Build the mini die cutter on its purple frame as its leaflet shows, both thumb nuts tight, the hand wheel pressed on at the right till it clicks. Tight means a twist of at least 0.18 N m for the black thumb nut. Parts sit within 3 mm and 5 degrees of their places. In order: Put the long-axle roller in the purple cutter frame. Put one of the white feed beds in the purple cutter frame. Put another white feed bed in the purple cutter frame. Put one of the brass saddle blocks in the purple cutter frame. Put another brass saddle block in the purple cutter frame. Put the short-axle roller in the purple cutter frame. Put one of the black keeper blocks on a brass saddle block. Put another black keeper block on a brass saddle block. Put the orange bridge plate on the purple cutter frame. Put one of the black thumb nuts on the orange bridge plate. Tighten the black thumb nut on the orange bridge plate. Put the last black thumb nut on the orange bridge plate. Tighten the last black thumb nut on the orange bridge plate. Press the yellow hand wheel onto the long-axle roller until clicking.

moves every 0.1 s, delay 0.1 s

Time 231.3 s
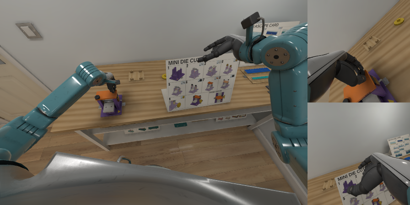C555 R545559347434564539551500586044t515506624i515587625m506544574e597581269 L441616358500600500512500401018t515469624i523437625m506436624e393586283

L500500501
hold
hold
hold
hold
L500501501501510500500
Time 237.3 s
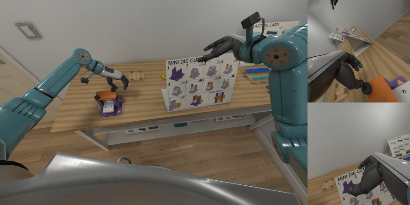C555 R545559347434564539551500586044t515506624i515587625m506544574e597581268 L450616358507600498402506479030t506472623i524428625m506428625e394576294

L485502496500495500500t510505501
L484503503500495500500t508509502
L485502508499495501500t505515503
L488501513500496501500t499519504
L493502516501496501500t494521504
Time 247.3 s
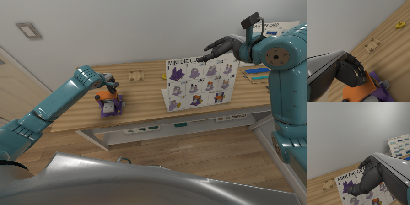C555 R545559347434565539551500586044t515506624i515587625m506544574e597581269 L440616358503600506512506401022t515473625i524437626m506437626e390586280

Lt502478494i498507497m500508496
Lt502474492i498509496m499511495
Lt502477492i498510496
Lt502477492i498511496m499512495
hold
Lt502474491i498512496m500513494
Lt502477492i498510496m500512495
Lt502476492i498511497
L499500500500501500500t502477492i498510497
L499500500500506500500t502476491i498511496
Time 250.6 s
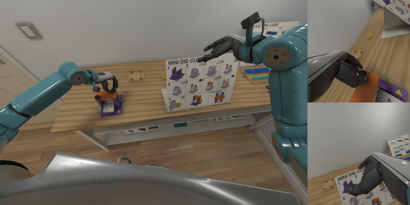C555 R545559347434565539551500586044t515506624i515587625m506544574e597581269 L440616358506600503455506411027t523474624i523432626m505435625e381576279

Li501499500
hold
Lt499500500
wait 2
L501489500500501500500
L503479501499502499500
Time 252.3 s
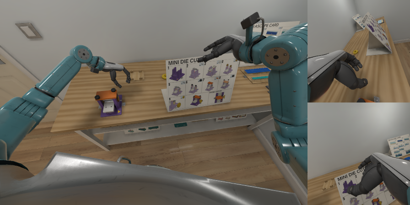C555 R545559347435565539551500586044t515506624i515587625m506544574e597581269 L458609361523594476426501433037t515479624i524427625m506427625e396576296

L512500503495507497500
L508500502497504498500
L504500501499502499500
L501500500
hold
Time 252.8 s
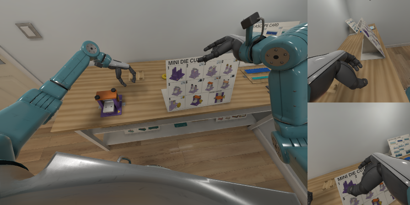C555 R545559347434565539551500586044t515506624i515587625m506544574e597581269 L464609362525591465418500442037t515479624i524427625m506427625e405575302

hold
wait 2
B506498500
B518494500
B530489499
B540485499
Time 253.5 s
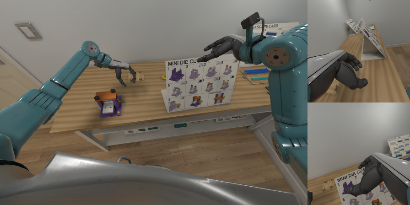C555 R545558347435564539551500586044t515506624i515587625m506544574e598581271 L464608363525591466418500442037t515479624i524427625m506427625e406575304

B549482499
B555480499
B558479499
B558479499
B555479499
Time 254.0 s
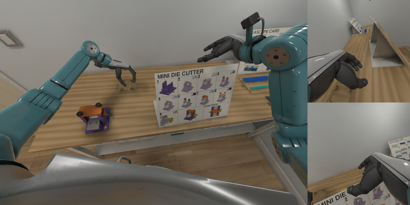C555 R545559347434565539551500586044t515506624i515587625m506544574e597581269 L464609362524591466418500442037t515479624i524427625m506427625e404575302

B550481499
B543484499
B533488499
B521492500
B509497500
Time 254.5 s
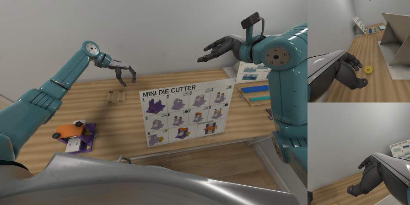C555 R545559347434565539551500586044t515506624i515587625m506544574e597581268 L464609362524591465418500442037t515479624i524427625m506427625e404575301

hold
hold
hold
hold
hold
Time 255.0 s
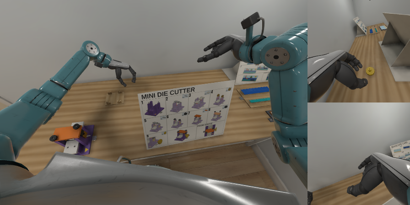C555 R545559347434565539551500586044t515506624i515587625m506544574e597581269 L464609362524591466418500442037t515479624i524427625m506427625e405575302

hold
L505502500502503502500
L512506502505507503500
L518508503508510504500
L521509503509511505500
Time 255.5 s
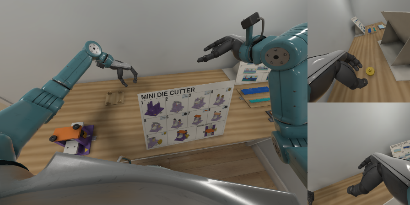C555 R545559347434565539551500586044t515506624i515587625m506544574e597581269 L466610363521592468416500446037t515479624i524427625m506427625e406575303

L522510503510512506500
L523511503510512505500
L523511503511512504500
L522511502511512504500
L522510502511512504500
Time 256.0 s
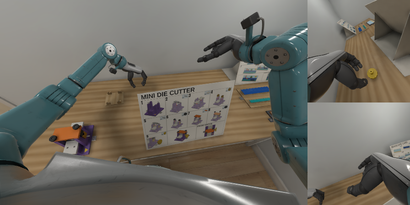C555 R545559347434565539551500586044t515506624i515587625m506544574e597581269 L477616365507598482406500466037t515479624i524427625m506427625e415576306

L521511502511512503500
L518516500509510502500
L513521498507508501500
L508520497504504501500
L503515497
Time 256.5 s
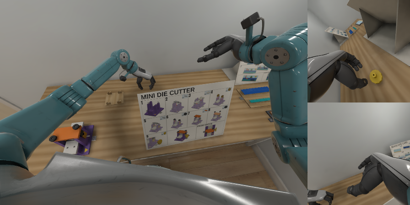C555 R545559347434565539551500586044t515506624i515587625m506544574e597581269 L487624365500600499401500486037t515479624i524427625m506427625e423578307

L501508498
hold
hold
L500506498
L501513496
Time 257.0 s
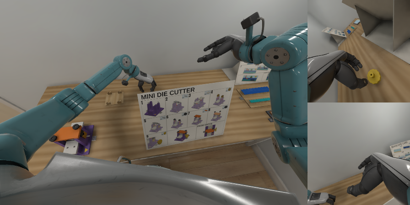C555 R545559347434565539551500586044t515506624i515587625m506544574e597581269 L488628365500600500401500486037t515479624i524427625m506427625e423580306

L502520494
L503523493
L502522495
L500519498
L500513500
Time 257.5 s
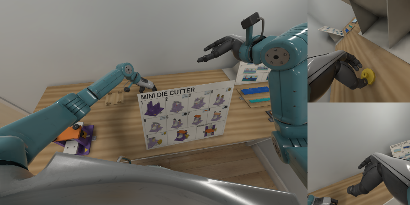C555 R545559347434565539551500586044t515506624i515587625m506544574e597581269 L489638362500600500401500486037t515479624i524427625m506427625e425583303

L500508500
L500504500
hold
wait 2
Lt500496500i500504500m500504500
hold
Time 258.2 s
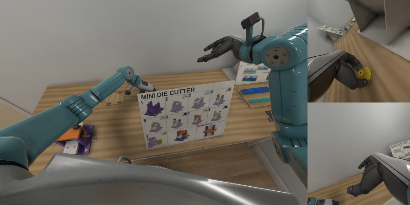C555 R545559347434565539551500586044t515506624i515587625m506544574e597581269 L489642362500600500401500486037t515479624i524427625m506427625e426584303

Lt500496500i500504500m500504500
Lt500496500i500504500m500504500
Li500504500m500504500
Lt499497500i500504500m500504500
Lt499496500i500504500m500504500
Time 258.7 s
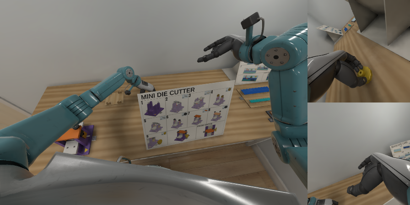C555 R545559347434565539551500586044t515506624i515587625m506544574e597581269 L489642362500600500401500486025t516473624i524434625m506433625e426584303

Li500504500m500504500
Lt500496500i500504500m500504500
Lt500496500i500504500m500504500
Lt500496500i500504500m500504500
Lt500501500i500501500m500504500
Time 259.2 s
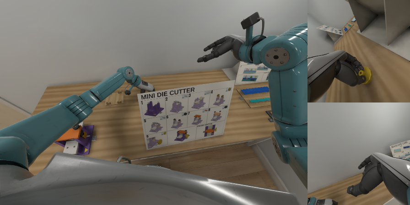C555 R545559347434565539551500586044t515506624i515587625m506544574e597581269 L489642362500600500401500486014t515468624i524439625m506439625e426584303

Lt500499500m500499500
Lt501491498i499504499m500502499
Lt502483494i499507497m500505497
Lt501487496i499506498
Lt501487495i498508497m500506497
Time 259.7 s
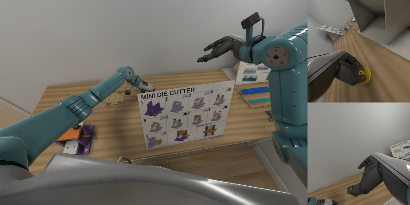C555 R545559347434565539551500586044t515506624i515587625m506544574e597581269 L489642362500600500401500486010t515466624i524440625m506441625e426584303

Lt501486495i498509497m500507497
hold
hold
L500487500
L500475500499499499500
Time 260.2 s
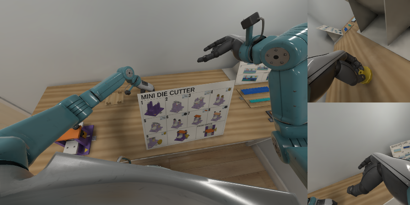C555 R545559347434565539551500586044t515506624i515587625m506544574e597581269 L489642362500600500401500486009t515465624i524440625m506442624e426584303

L500468501496495499500
L500467501492490498500
L499471502491487497500
L499478501490486497500
L499480501490486497500
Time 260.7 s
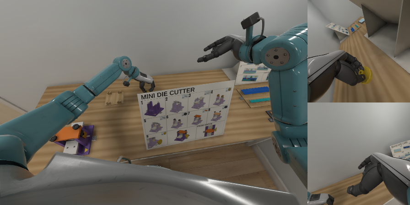C555 R545559347434564539551500586044t515506624i515587625m506544574e597581269 L489627362503600491404501474009t515465624i524440625m506442624e422581305

L499480502490486496500e494494503
L499481502491487495500
L499482501491487495500
L499482501491486494500
L498481501491486494500
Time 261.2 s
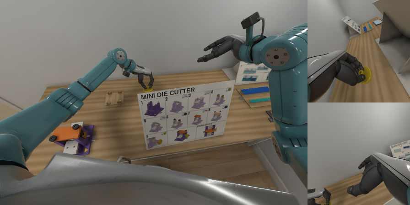C555 R545559347434565539551500586044t515506624i515587625m506544574e597581269 L489616362515596476413501450009t515465624i524440625m506442624e419579305

L498481501492486494500
L498482500492486493500
L498482500493486493500
L498482500493487493500
L499483500494488493500
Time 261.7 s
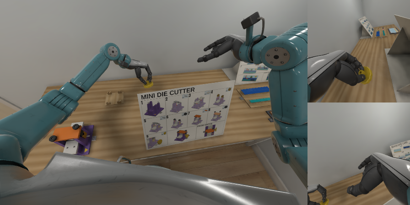C555 R545559347434564539551500586044t515506624i515587625m506544574e597581269 L488606362533589468430500429009t515465624i524440625m506442624e415579304

L499486500495489494500
L499490500496492495500
L499494500497495497500
hold
L500498500
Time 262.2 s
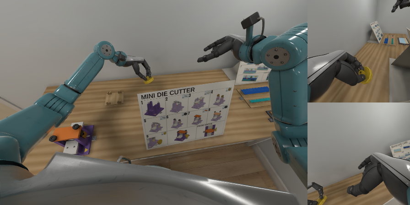C555 R545559347434564539551500586044t515506624i515587625m506544574e597581269 L488599362547582467443500418009t515465624i524440625m506442624e412581302

hold
hold
B499501501
B496505507
B491514518
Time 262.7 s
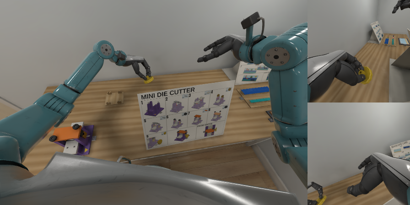C555 R545559347434564539551500586044t515506624i515587625m506544574e597581269 L488598362547582467443499418009t515465624i524440625m506442624e412580302

B485524532
B479533544
B473540555
L499500499 B469546563
B466550568
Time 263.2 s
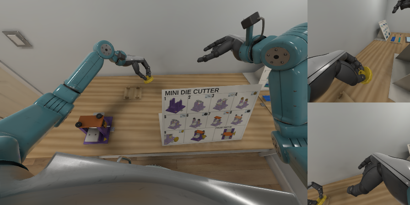C555 R545559347434564539551500586044t515506624i515587625m506544574e593581270 L488598362547582467443499418009t515465624i524440625m506442624e407580298

B464552571
B463553572
B464551571
B467548567
B471543560
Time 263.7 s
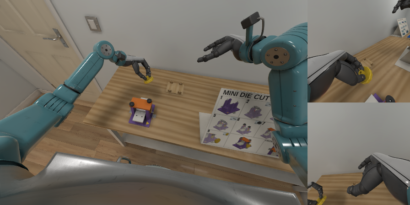C555 R545559347434565539551500586044t515506624i515587625m506544574e593581270 L488598362547582467443500418009t515465624i524440625m506442624e407580298

L502500500500500500500 B475537551
B480529540
B487520527
B494511514
hold
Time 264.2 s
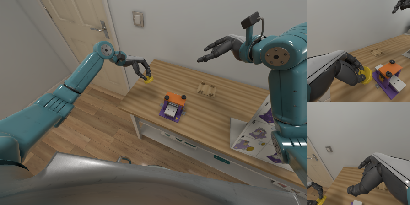C555 R545558347435565539552500586044t515506624i515587625m506544574e598581269 L489598362548581467443500418009t515465624i524440625m506442624e413581302

hold
hold
hold
hold
hold
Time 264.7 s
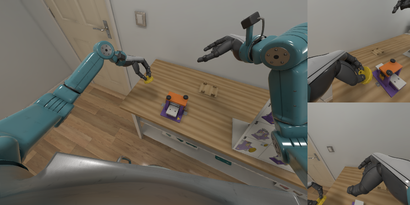C555 R545559347434564539551500586044t515506624i515587625m506544574e597581269 L488598362547582467443500418009t515465624i524440625m506442624e412581302

hold
hold
hold
R502511495502500503500t500496500i500504500 L509497497498499497500
R505523489504499507500 L520493494496499493500
R508534483506499510500 L531489491494499490500t500487496i498509497m499506498
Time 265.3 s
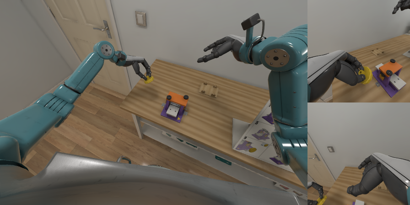C555 R545560346433563540551500586045t515506625i515588626m506544574e598583266 L490598361549581466444500417009t515465624i524440625m506442624e413581301

R508539482507499511500 L536487490493498488500
R500536488505500509500 L538487490492498488500
R492529496503500507500 L539487489492498488500
R488519503 L539487489493497488500
R489511505501500501500 L538487489494497489500
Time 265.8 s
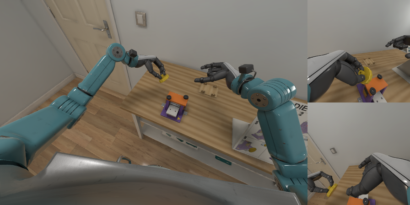C555 R546577340424547544550500586050t515503625i515591626m506544574e596597244 L509591356565564458446500416009t514465624i524441625m505442625e422585302

R493504503 L535488490495498490500
R498502501 L530490491495499491500
L522493494497499494500
L514495496498499496500
L507497498
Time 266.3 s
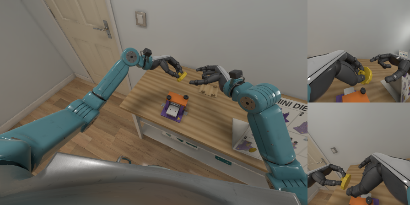C555 R543580342423546545550500586050t515503625i515591626m506544574e593599243 L526584350575548455449500414009t514465624i524441625m505442625e432588300

hold
hold
hold
R496502502
R491505505500500501500
R487508507500501502500
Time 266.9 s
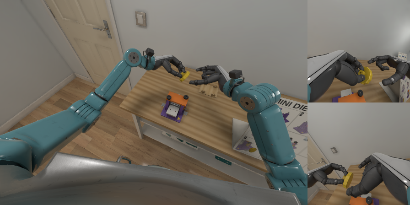C555 R542581342423546545550500586050t515503625i515591626m506544574e593600244 L528584350577546455449500414009t514465624i524441625m505442625e433589300

R485509508500501502500 Lt502486495
R486509507
R488507506
R492505505
R494503503
